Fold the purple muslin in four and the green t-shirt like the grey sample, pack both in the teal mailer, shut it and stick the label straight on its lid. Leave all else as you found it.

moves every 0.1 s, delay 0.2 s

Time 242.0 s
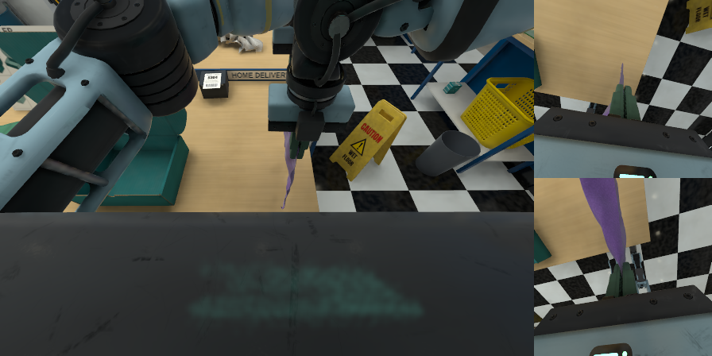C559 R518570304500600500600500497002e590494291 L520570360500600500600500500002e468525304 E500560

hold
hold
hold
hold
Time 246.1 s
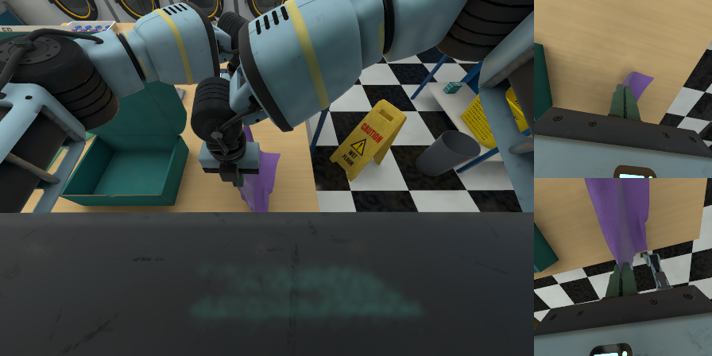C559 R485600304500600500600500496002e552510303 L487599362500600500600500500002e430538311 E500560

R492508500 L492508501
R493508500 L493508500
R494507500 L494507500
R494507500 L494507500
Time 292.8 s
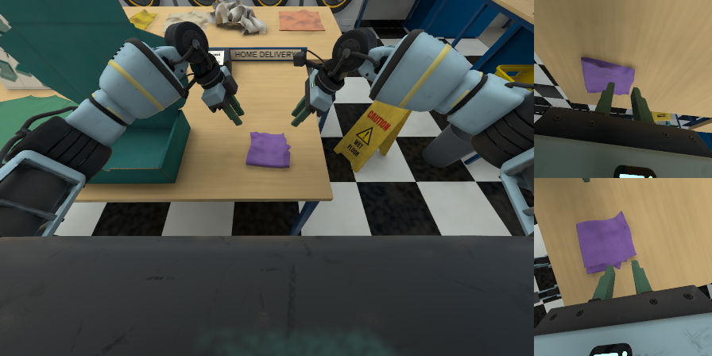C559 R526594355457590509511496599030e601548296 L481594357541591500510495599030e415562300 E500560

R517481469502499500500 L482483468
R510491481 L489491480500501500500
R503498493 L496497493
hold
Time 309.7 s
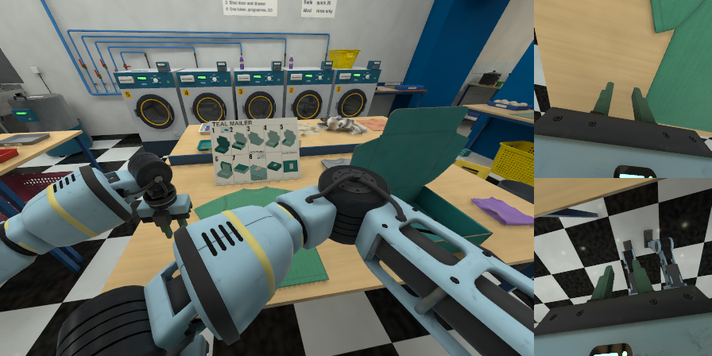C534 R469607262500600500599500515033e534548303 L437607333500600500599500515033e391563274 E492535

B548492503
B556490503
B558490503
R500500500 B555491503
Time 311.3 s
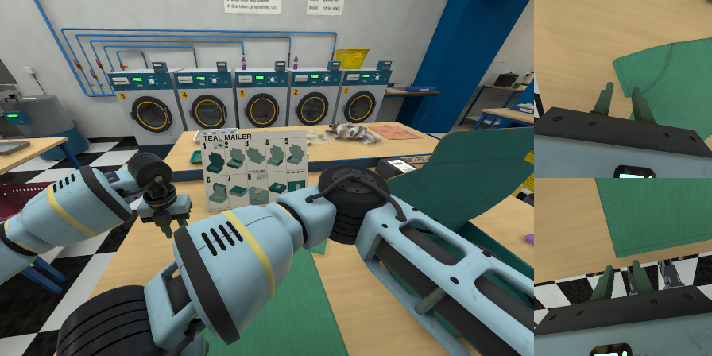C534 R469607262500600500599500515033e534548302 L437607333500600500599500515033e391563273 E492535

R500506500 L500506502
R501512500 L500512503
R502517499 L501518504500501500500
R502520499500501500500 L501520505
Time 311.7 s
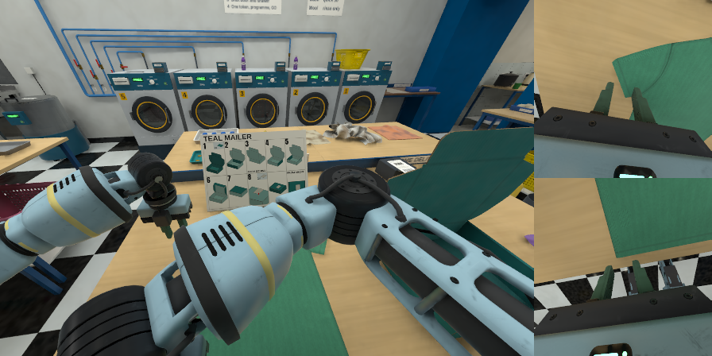C534 R469608262500600500599500515033e534548302 L437608333500600500599500515033e391564273 E492535

R501523499 L501523505
R501524500500501500500 L500524504500501500500
R501523500 L501523503
R500520500 L501520502
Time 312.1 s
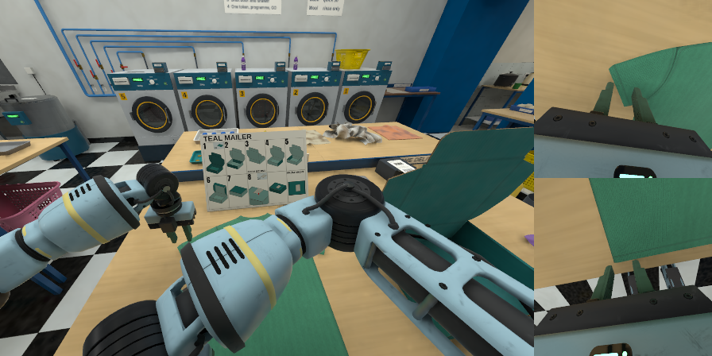C534 R469616262500600500599500514033e534553302 L438616335500600500599500514033e393567273 E492535

R500516500 L500515501
R500512500 L500511501
R500509500 L500508500
R500506500 L500506500
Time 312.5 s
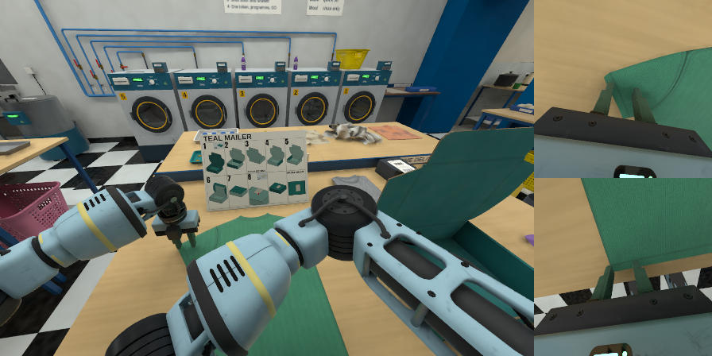C534 R470626262500600500599500513033e534559301 L438626336500600500599500513033e395571273 E492535

R500503500
hold
R500500500500501500497
R500500500500501500509
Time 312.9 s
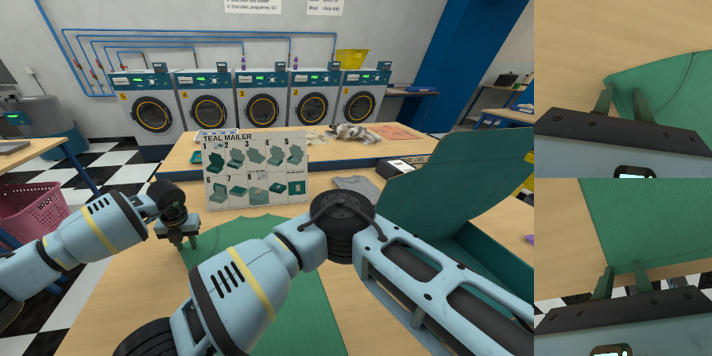C534 R470628262500600500599500513033e533559301 L438628336500600500599500513033e395572273 E492535

R500500500500500500500
hold
hold
L500501500
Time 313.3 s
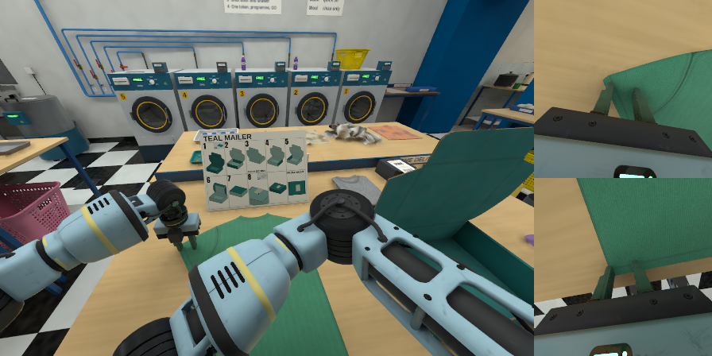C534 R469628262500600500599500513032e533560301 L438628336500600500599500513033e395572273 E492535

R500502500 L500502500
R500503500 L500503500
R500503500 L500504500
R500503500 L500504500
R500503500 L500504500
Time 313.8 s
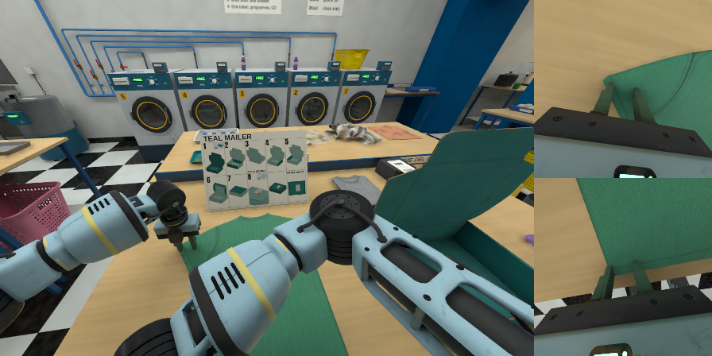C534 R470629262500600500599500513032e533560301 L438628336500600500599500513033e395572273 E492535

R500503500
hold
R500503500500500500496 L500504500500500500495
hold
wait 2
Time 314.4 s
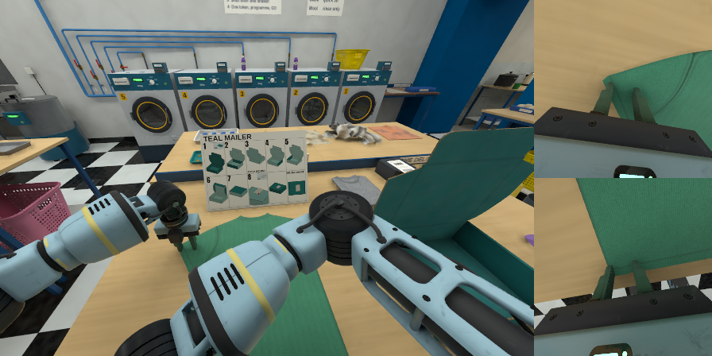C534 R469629262500600500599500513028e533560301 L438628337500600500599500513029e395572273 E492535

R500502501500500500496 L500503500500500500496
hold
L499504500
hold
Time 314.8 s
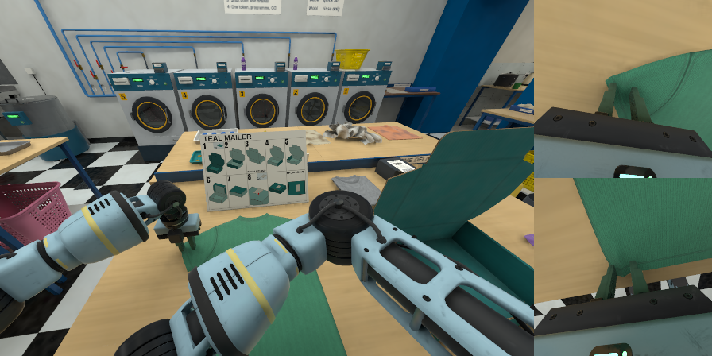C534 R470629262501600500599499513025e533560301 L438628337500600500599500513025e395572273 E492535

R499503500500500501495 L499503500500500500495
hold
L500504500
hold
R500502501500500500496 L499504500499500500496
hold
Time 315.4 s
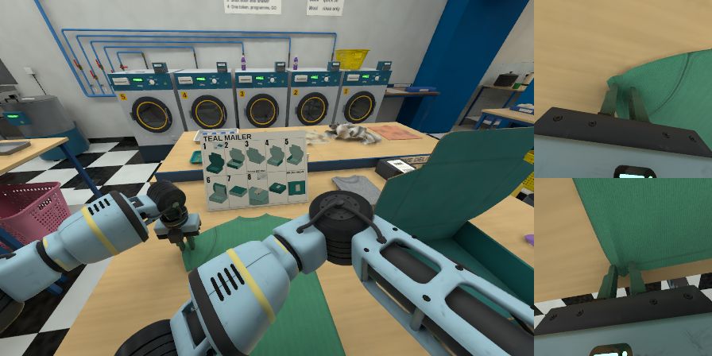C534 R469629262500600500599500513020e533560301 L438628337500600501599500513020e395572273 E492535

R500503501
hold
R500503501500500500496 L500504499500500500496
hold
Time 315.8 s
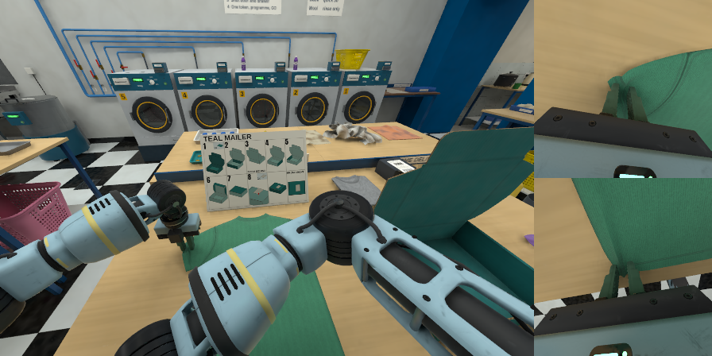C534 R470629262500600500599500513016e533560301 L438628337500600500599500513016e395572273 E492535

hold
hold
R499502501500500500496 L499504500500500500496
hold
hold
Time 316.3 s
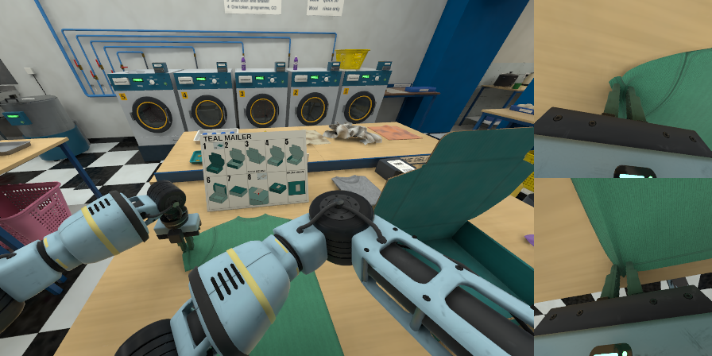C534 R470629262500600500599500513013e533560301 L438628337500600500599500513013e395572273 E492535

R500503500
R500503500500500501497 L500504500499500500497
hold
R500503501500501500503 L500504499500500500503
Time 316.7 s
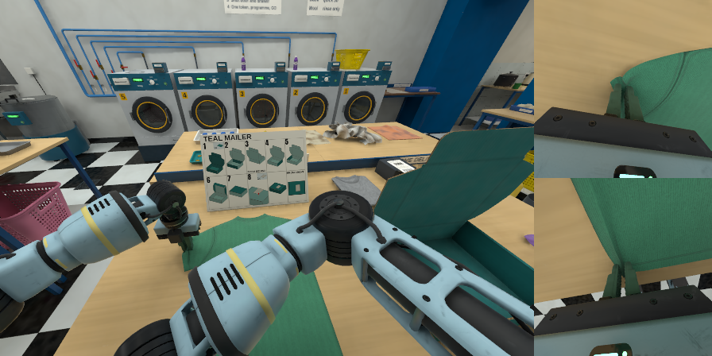C534 R469629262500600500599500513005e533560301 L438628337500600500599500513004e395572273 E492535

hold
R500502501500500500495 L499504500500500500495
hold
R500503501
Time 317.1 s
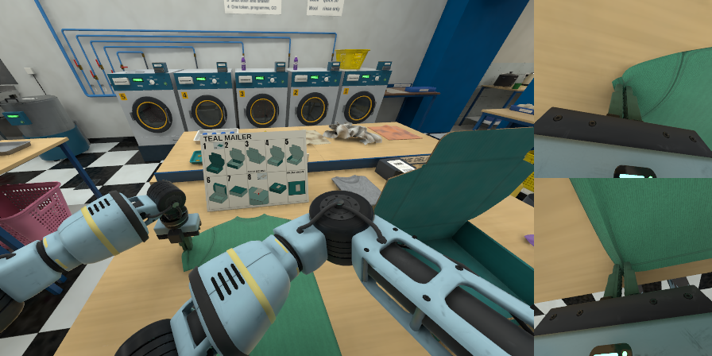C534 R469629262500600500599500513006e533560301 L438628337500600501599500513004e395572273 E492535

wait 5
R500501501 L500500499
R500499501500500501500 L500496499499500501500
R500497500500500502500 L500493500
R500495500499500502500 L502490501
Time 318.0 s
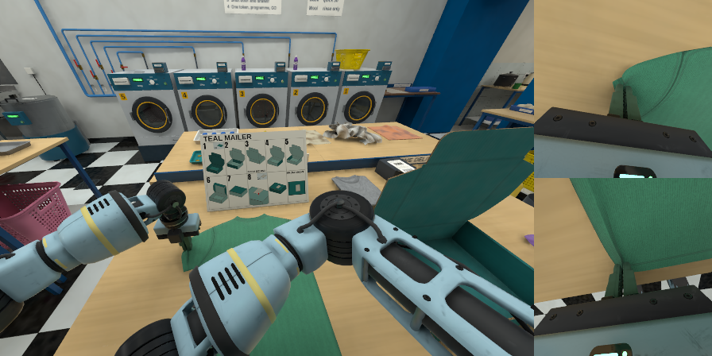C534 R470629262500600500599500513004e533560301 L438628336500600500599500513003e395572273 E492535

R500495500499500502500 L502489500
R501495500500500502500 L502489500500500501500
R501495500500500502500 L502489501
R501494500499500502500 L504488501499500501500
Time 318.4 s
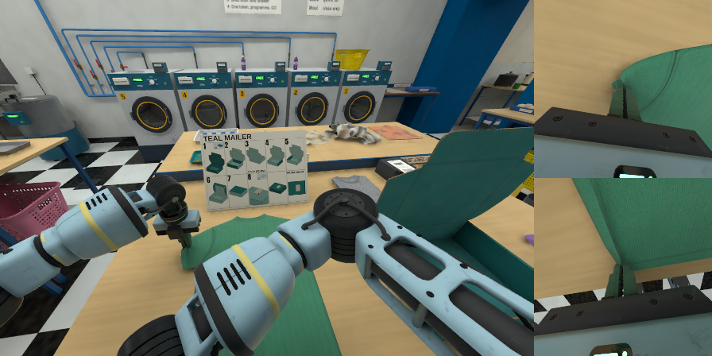C534 R470627262497600500599503513004e536559302 L439623336499600500599501513003e395570274 E492535

R502493500499500503500 L505487501
R502493500500500503500 L507486501
R502493500500500503500 L508485501500500501500
R503492501 L509484501
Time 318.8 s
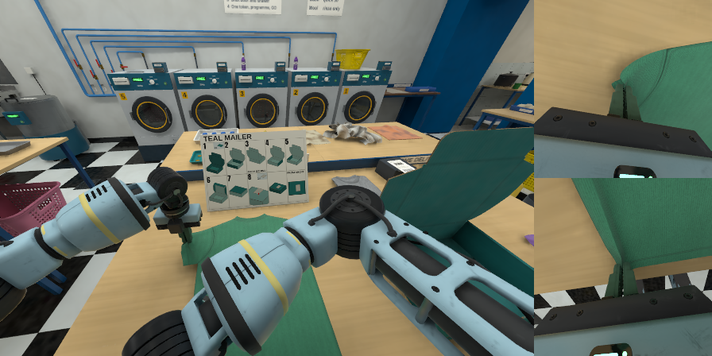C534 R470624262493600499599507513004e538559303 L440618337498600499599502513003e396568275 E492535

R505492501499500503500 L512484501500500501500
R505492501499500504500 L514484502
R505492501499500504500 L516484502500500501500
R505492500500500503500 L518485502499499502500
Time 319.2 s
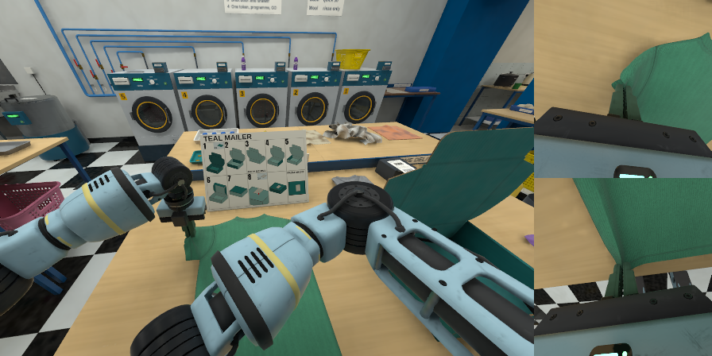C534 R472621262489599498599511513004e541557304 L445611337497600499599503512003e399565278 E492535

R507493501500500503500 L520486503
R508493501499500504500 L523486503500500501500
R508494501499500505500 L525488503e518489510
R508495501499500504500 L526491503500500501500e519485510
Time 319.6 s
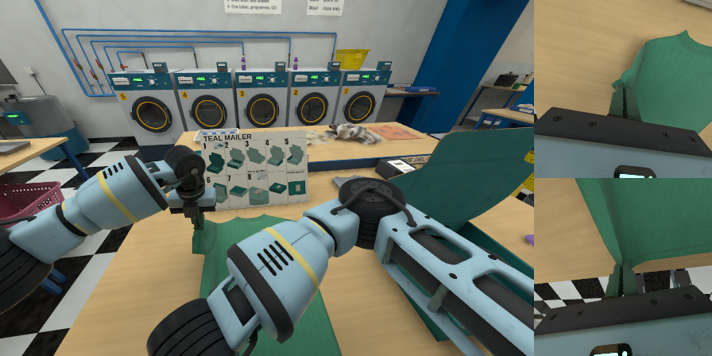C534 R475617262484599498598516513004e546556306 L453605338495600498599505513003e405561282 E492535

R509496501499500504500 L526493504500500502500
R509497501499500504500 L528495504
R510499502499500505500 L529498504500500501500
R510500502499500505500 L528502503500500501500
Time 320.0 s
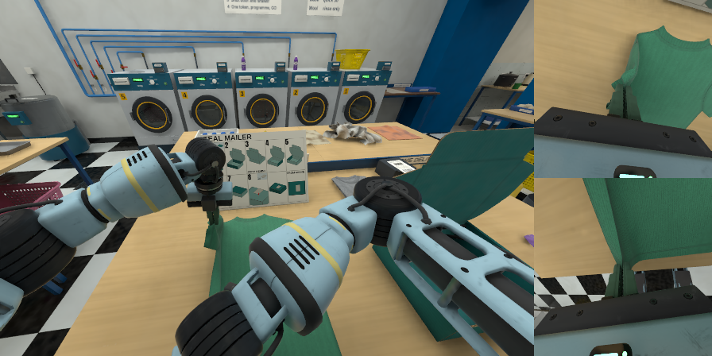C534 R478615263477597497597523512004e553556307 L464601340493600498599507513003e413556286 E492535

R509501501500500504500 L527504503500500501500
R508502501500500504500 L527505503500500501500
R508503501499500504500 L525508503500500501500
R508504502499500504500 L524511503501500501500
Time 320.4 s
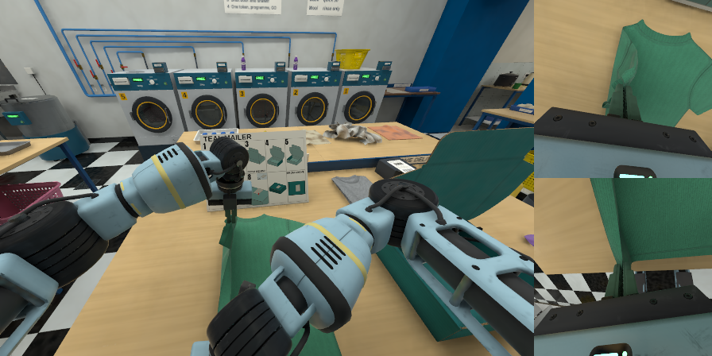C534 R482615263471596496595529512004e561558308 L477602341492600498599509513003e425556289 E492535

R507506501500500504500e515504500 L521513503501500501500
R506506501500500504500 L519513502500500501500
R505506501499500504500 L516514502500500501500
R504506501499500504500 L515514502500500501500
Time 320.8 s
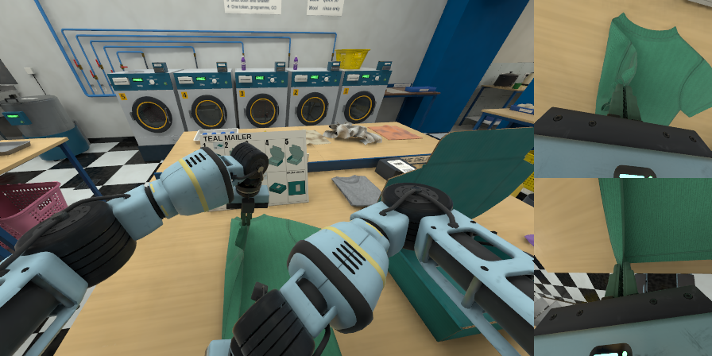C534 R486618264465593496593536512004e570561307 L488607342490599498599510513003e438557291 E492535

R504507500500500503500 L512515501500500501500
R504507500500500503500 L510515501500500501500
R503507501500500503500 L508515501
R502507501499500503500 L507514501500500501500
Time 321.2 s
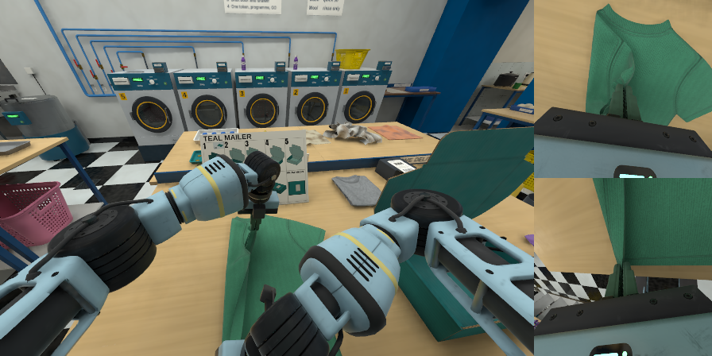C534 R488620264461592495591540512004e574563306 L493613343488599498598512513003e443559291 E492535

R501506500 L505513501
R501506501500500502500 L505512501
R501506500500500502500 L503511500
R501505500500500502500 L502511500500500501500
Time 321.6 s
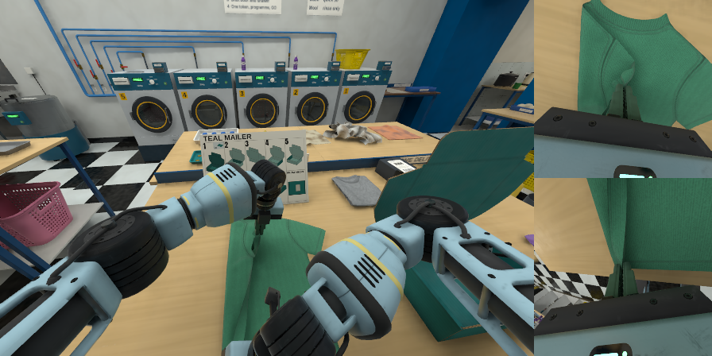C534 R488623264458590494590543511004e578566305 L495619344487599498598513513003e448561290 E492535

R501505500500500502500 L502511500
R500505500500500502500 L502510500
R500504500500500502500 L501509501
R500504500 L500508500500500501500
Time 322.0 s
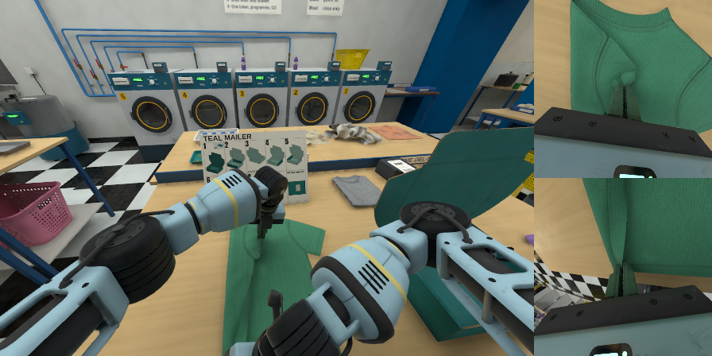C534 R489625264455589494588545512004e580569304 L497623343487599498598514513003e451563289 E492535

R500503500499500501500 L500506500
hold
hold
R500500500
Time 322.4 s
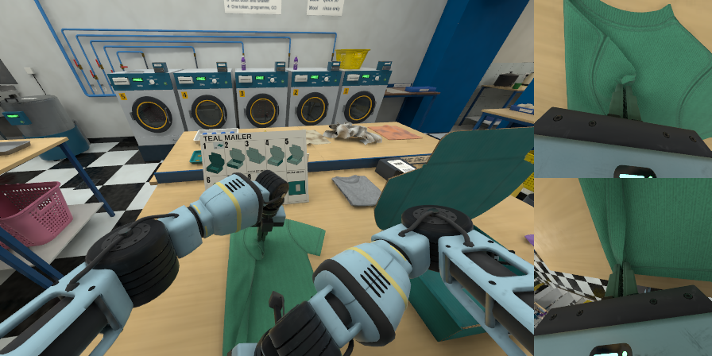C534 R489627264453588494588547511004e582571303 L497626344486599498598514513003e452565289 E492535

hold
R500500500501500499512 L500500500500500500513
R502499501501500493500e486489505 L502499500500500498500
R504498501502500487500 L504498501500500496500
R506498501502500485500 L506498501501500495500
R509500501502500486500 L509499501501500495500
